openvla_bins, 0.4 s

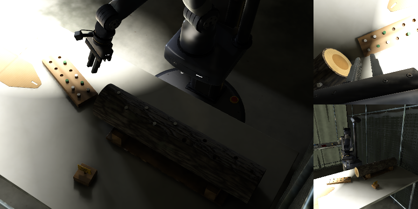R -233 -136 1744, -33 69 65, -53 -70 48, 24. Base. Camera 1519, 5 -57 -82

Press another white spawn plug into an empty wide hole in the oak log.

80 122 183 126 143 148 56 128 128 128
